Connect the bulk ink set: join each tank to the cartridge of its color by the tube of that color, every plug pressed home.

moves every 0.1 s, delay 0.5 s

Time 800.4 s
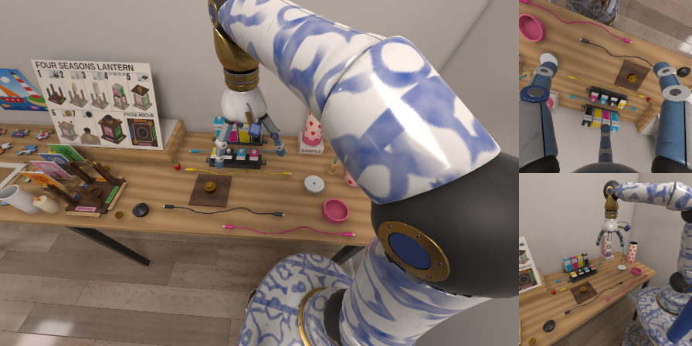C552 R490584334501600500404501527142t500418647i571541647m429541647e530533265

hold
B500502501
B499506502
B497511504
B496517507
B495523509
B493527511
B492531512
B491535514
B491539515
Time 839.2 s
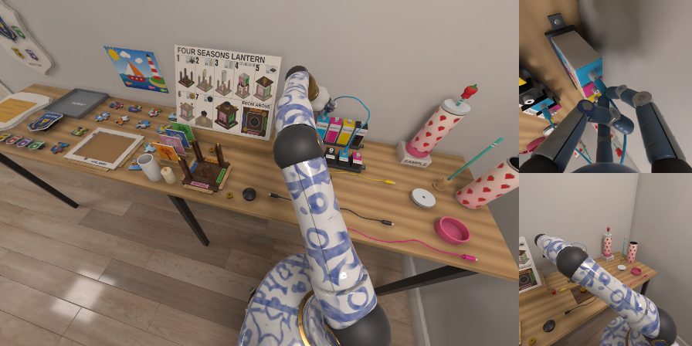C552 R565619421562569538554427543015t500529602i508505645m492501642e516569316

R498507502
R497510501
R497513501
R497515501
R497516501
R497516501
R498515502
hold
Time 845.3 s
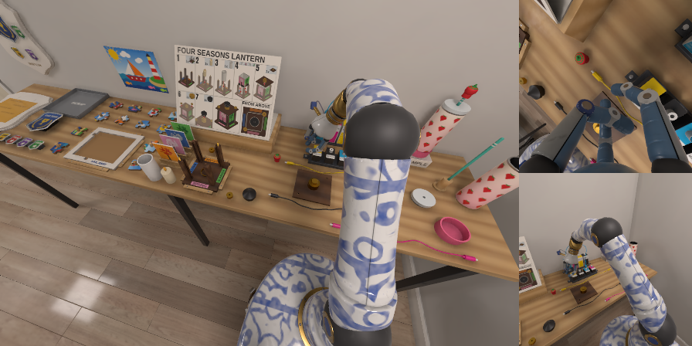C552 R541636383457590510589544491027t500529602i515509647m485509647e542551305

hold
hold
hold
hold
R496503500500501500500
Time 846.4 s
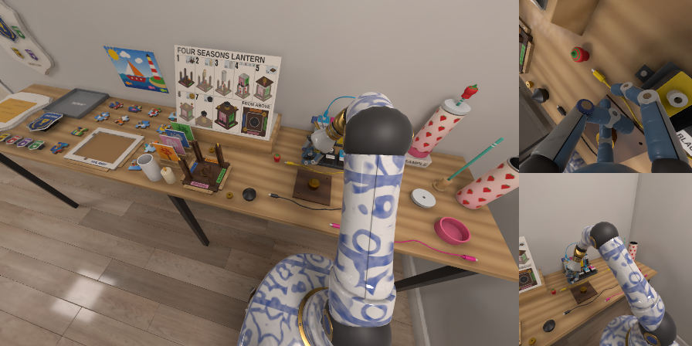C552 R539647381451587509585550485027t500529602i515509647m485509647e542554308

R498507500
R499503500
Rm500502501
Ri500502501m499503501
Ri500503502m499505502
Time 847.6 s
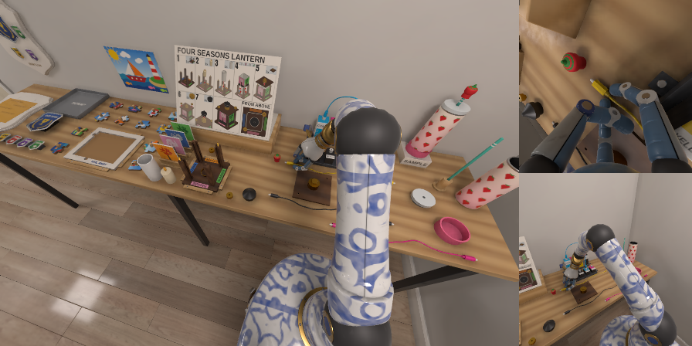C552 R533655381451587511584550481025t500529602i514508646m486508646e540556310

Ri482491486m515492490
Ri485498491m514499493
hold
hold
Ri485500492
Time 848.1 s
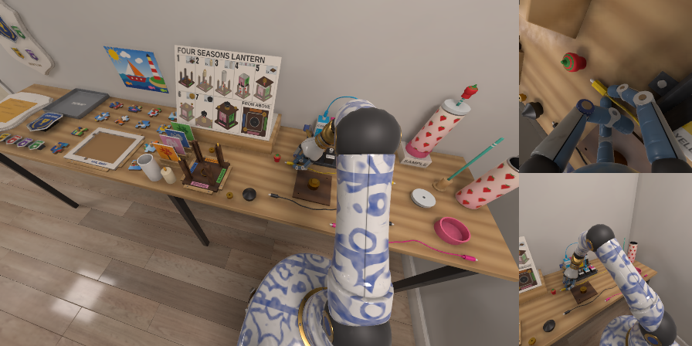C552 R533656381451587511584550481014t500529602i507501643m491502644e540556310

hold
hold
R500496500
R500491500502499499500
R502480500506496497500
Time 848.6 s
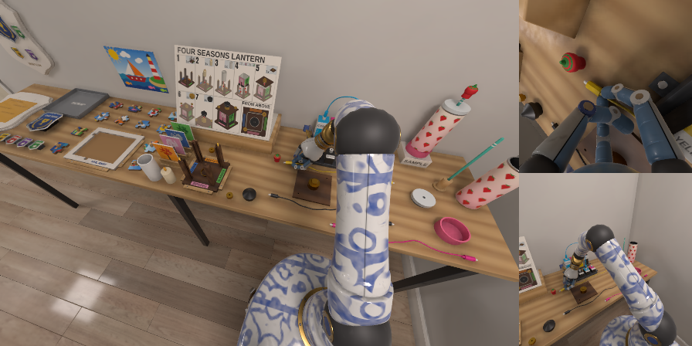C552 R533656381451587511584550481014t500529602i506498642m491499643e540556310

R504471500509493495500
R505467501514489493500
R507469502518486491500
R509474503519485489500
R509481503519485488500
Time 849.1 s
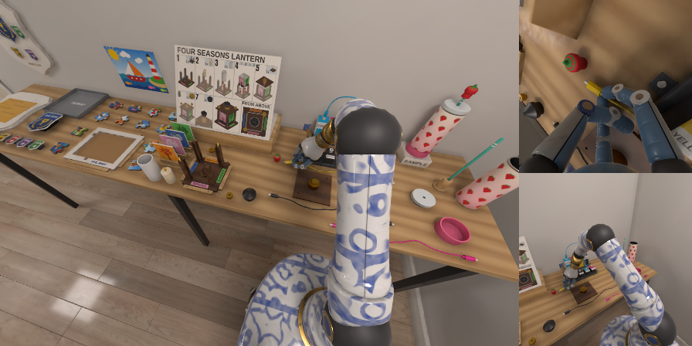C552 R533654381452587512585550482013t500529602i506499642m491500643e540555309

R509486503519485487500
R511488503519485486500
R510489503518485485500
R510490503517486484500
R510491503517486483500
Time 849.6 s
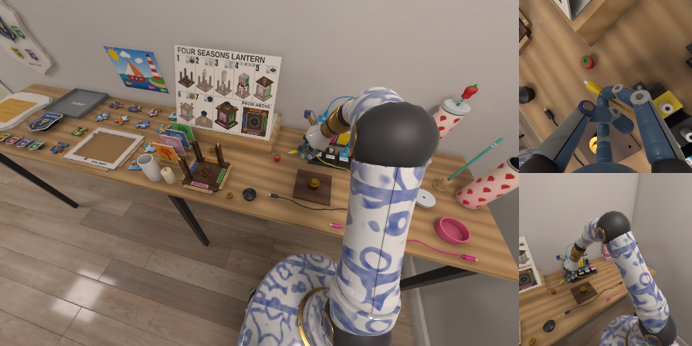C552 R537637383462588529592534518013t500529602i506499642m491500643e540544294

R510492503517486483500
R510493503516487482500
R510493503516487481500
R510493503515487480500
R510494503515488480500
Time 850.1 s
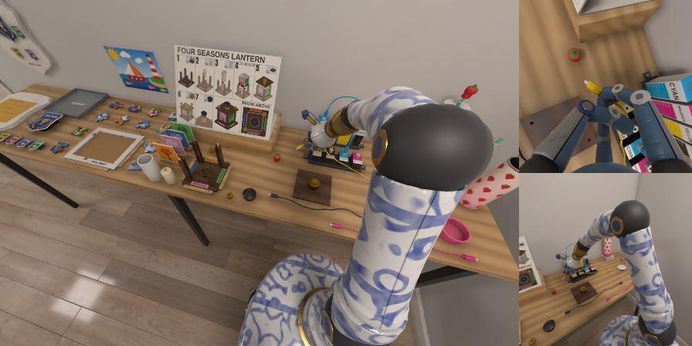C552 R543631385474583550586497550013t500529602i506499642m491500643e542538284

R510494502513489481500
R511495500511490481500e500498494
R511496500511491482500e492499497
R512496500512491481500
R513500502510493482500
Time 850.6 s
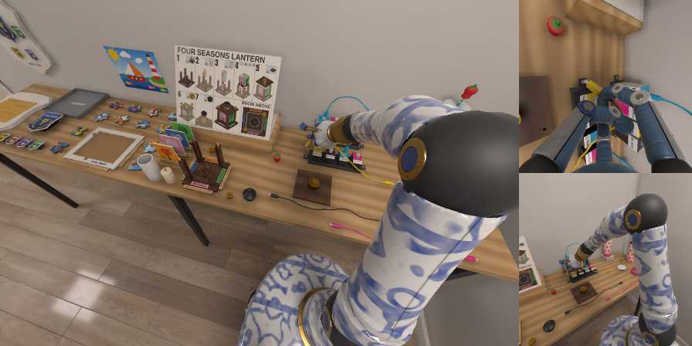C552 R549627388487572569562452562013t500529602i506499642m491500643e546536278

R510505505508496486500
R506508507505498491500
R503507506502499495500
R501504505501499498500
R500502502
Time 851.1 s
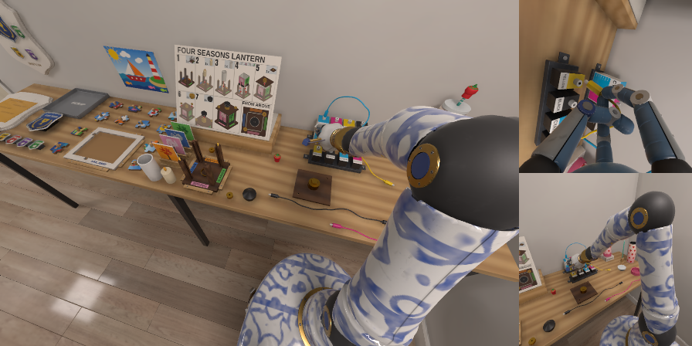C552 R554625388495560580533425558013t500529602i506499642m491500643e544535276

hold
hold
hold
hold
hold
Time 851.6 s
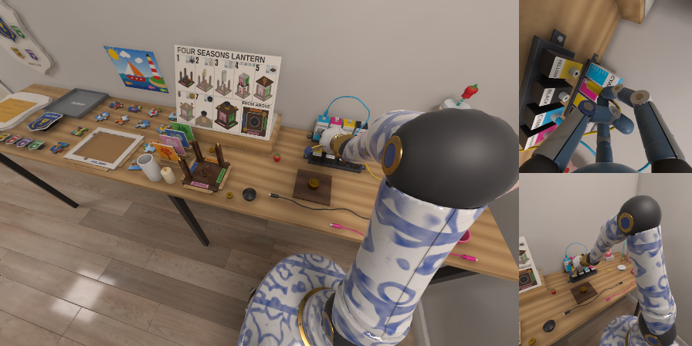C552 R557628391499554584518417553013t500529602i506499642m491500643e541537282

hold
R499504500
R498508499499500499500
R498510499498500498500
R499510500498500499500
R500508502
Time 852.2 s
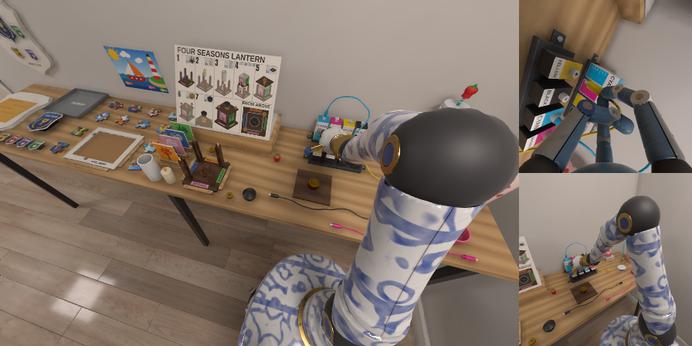C552 R557628391499554584518417553013t500529602i506499642m491500643e541537282

R501505503499500500500
R501504501
R500504499497499500500
R499503499492498501500
R499502499489498501500
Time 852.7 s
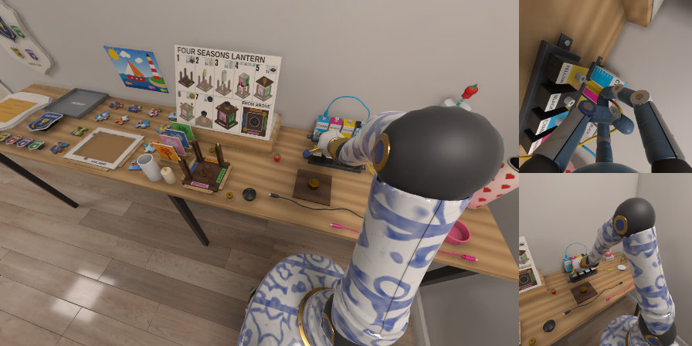C552 R557632391500556583517418555013t500529602i506499642m491500643e540539285

R500503499490499501500
R501503499492499501500
R501504499496500500500
R501506499
R499506499499500500500
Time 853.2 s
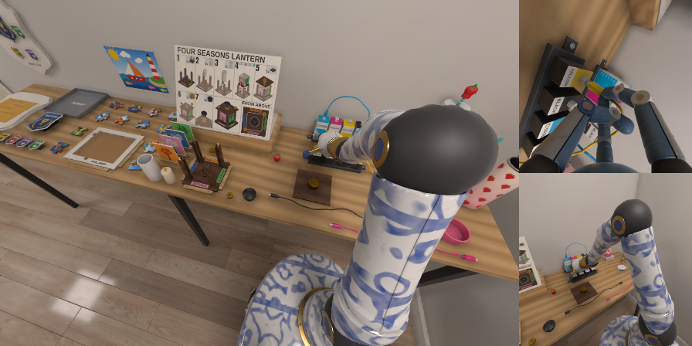C552 R557634391498562578516423561014t500529602i506501642m491502644e543539285

Rm514493491
Ri485494490
hold
hold
R500506499
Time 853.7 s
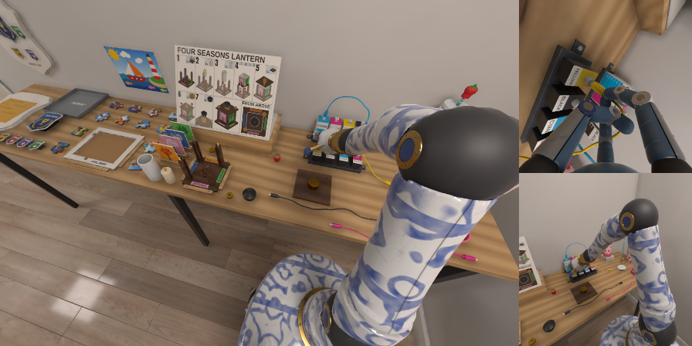C552 R557635391497568573516428567014t500529602i506503643m491505644e547539285

R500507498
R500509498
R500512498
R501514498
R501514498
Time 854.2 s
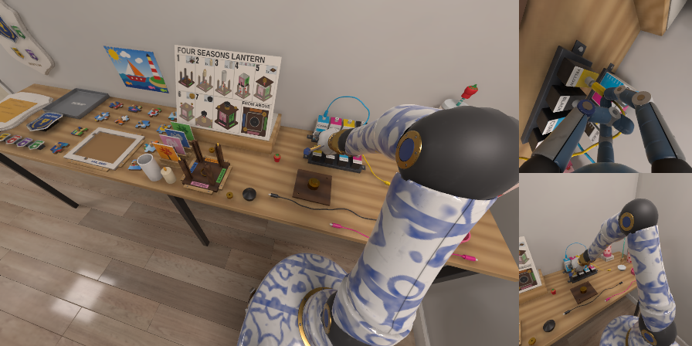C552 R557635391497568573516428568015t500529602i506503643m491506645e547539285

R501513499
R501514499
hold
hold
R501513501
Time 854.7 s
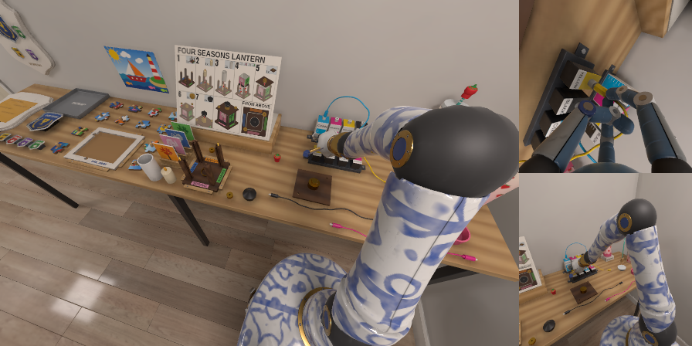C552 R556637390497568574516428567017t500529602i507505643m491509645e546539286

hold
hold
hold
hold
R501509502
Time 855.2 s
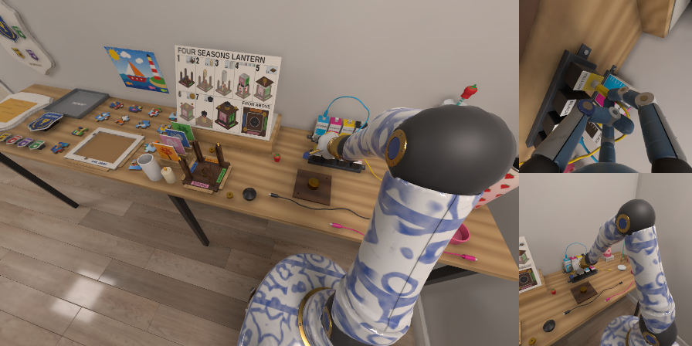C552 R556638389497567574516427566020t500529602i507508643m491512645e545539287

R502506503
R501503505
R501499505
R501497504
R501496504i485495491m515494491
Ri485499492
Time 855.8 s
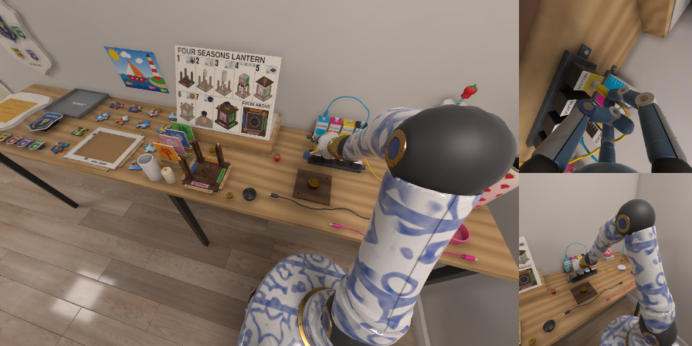C552 R556637389497567574516427567019t500529602i507507643m491511645e545539286

Rm515499492
hold
hold
hold
Ri515508503m488507499
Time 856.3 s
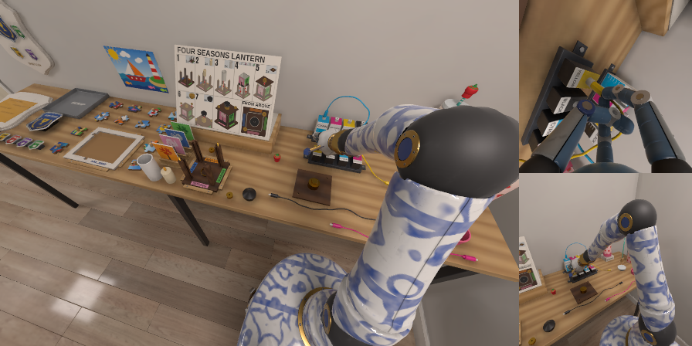C552 R557635391497569573516429568014t500529602i506498641m491501644e547539285

Ri516509502m487508498
Ri515509501m487507498
Ri510507502m494504501
Ri500503503m502501504
Ri496501503m505500504
Ri494500502m506499503
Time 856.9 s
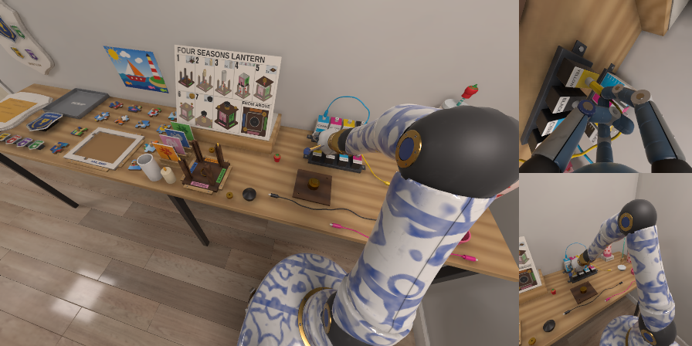C552 R557635391497569573516429568023t500529602i513503643m485506642e547539285

Ri495499501
hold
hold
R500495495i499500500
R501490490e506494486
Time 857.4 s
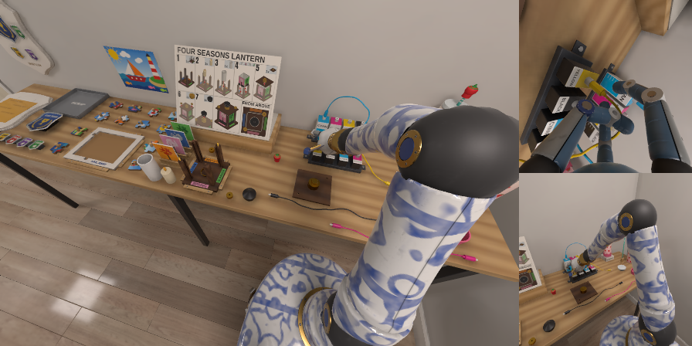C552 R557635391497569573516429568031t500529602i519509646m482509645e547539285

R502483482
R502478478498499499500
R503479480496497497500
R506484487495497495500
R508487490494497494500
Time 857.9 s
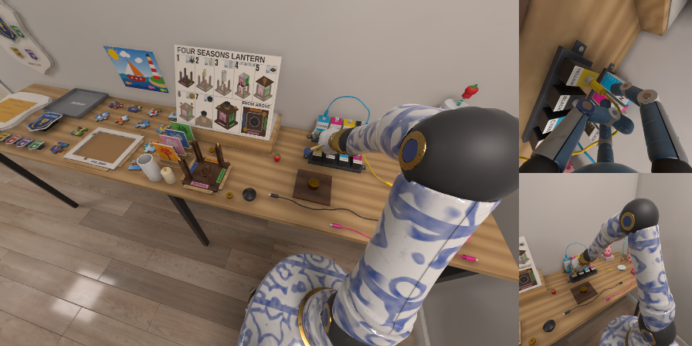C552 R557633389497569573516428568026t500529602i515508646m485508646e548538282

R512486491491495492500
R520485491485492487500
R528486492481490484500
R534490491480489483500
R536495490479488484500
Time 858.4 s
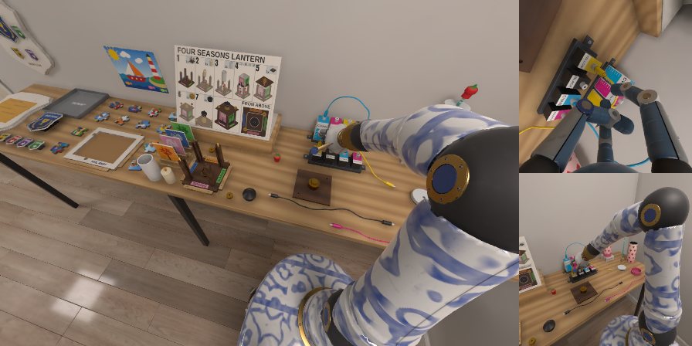C552 R559623380499573568508432573026t500529602i515508646m485508646e545534270

R537498490479487485500
R537500491478486487500
R537501491478486488500
R537501491478486489500
R537501490477486490500
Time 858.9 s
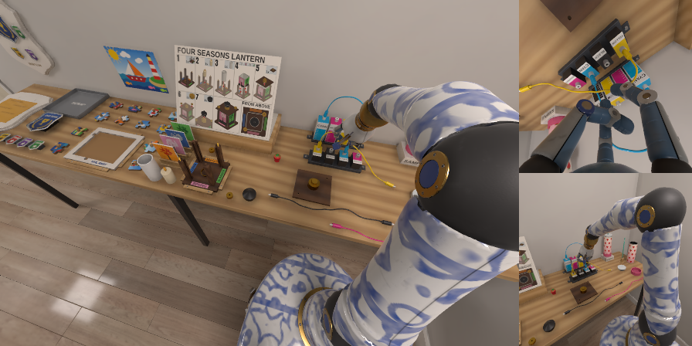C552 R573617375509589545480457588026t500529602i515508646m485508646e544534272

R536506491476486492500
R533516492476486493500
R530528493477486494500
R526540494478487495500
R520546495481489496500
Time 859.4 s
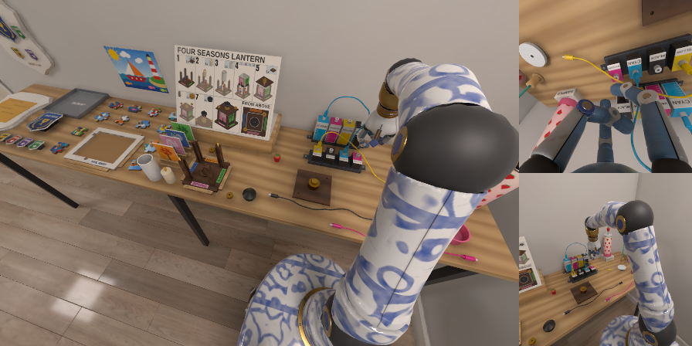C552 R596617368525597507450507586026t500529602i515508646m485508646e548542290

R513544497487493497500
R507535498493496499500
R503523499497498500500
R500512500
R499505500
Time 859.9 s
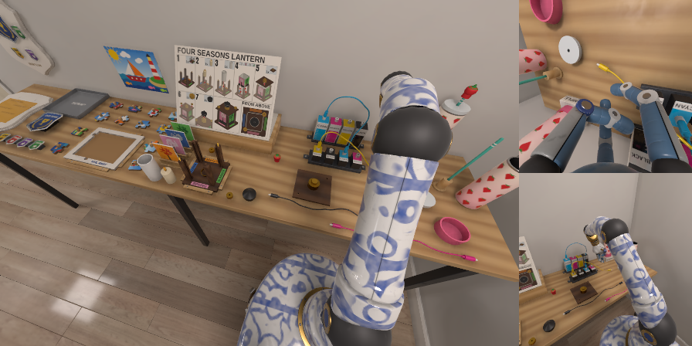C552 R612634363536590474433544560026t500529602i515508646m485508646e554556308

hold
hold
hold
hold
R503503498
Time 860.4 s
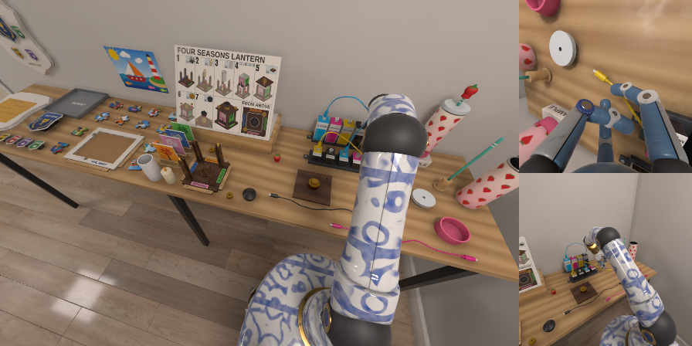C552 R614645362538587470432548554026t500529602i515508646m485508646e555561313

R507508496500499499500
R511514494500498499500
R512517492500498500500
R509516494500498500500
R505514496
R503510498
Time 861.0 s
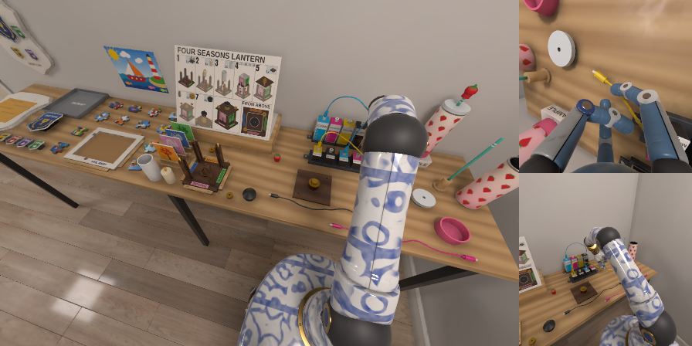C552 R615647361538587470431549554026t500529602i515508646m485508646e555561314

R502506499
hold
Ri500501501m500501501
Ri501503501
R500501499i501504502m500502502
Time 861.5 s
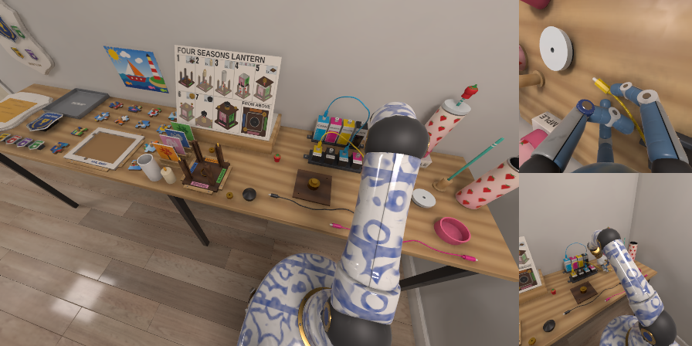C552 R619654359539587471430549552026t500529602i515508646m485508646e557563314

Ri501505502m500503502
Ri502506502
Rm499504502
hold
Ri491495498m509495498
Ri479488487m520488487
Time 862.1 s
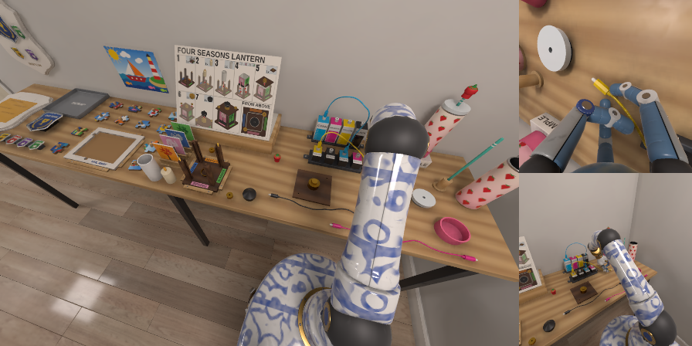C552 R620655359539587471430549552025t500529602i514508646m485508647e558563315

Ri481488487
Ri486493490m514493490
Ri487499493m513500493
Ri488501494m513501494
hold
hold
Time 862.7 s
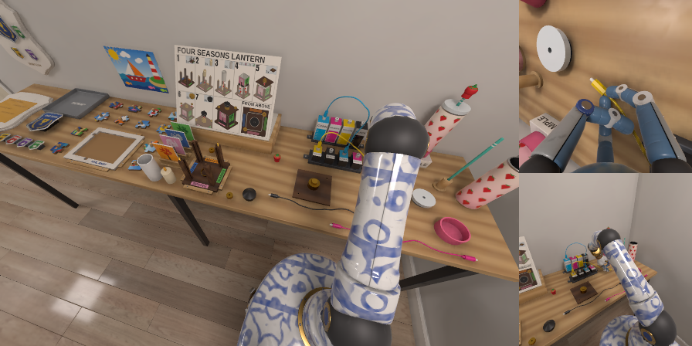C552 R620656358539587471430549552014t500529602i508501643m492500643e557563314

hold
hold
R500496500
R500491501501500501500
R500482503503501502500
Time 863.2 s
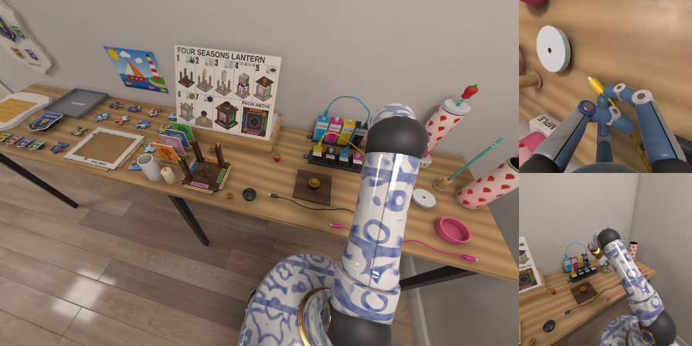C552 R620656358539587471430549552014t500529602i508501643m492500643e558563315

R499472505506501503500e499487489
R496463510510502505500
R493456517513503507500
R490453524515504509500
R485452529517504510500
R483453531518505511500
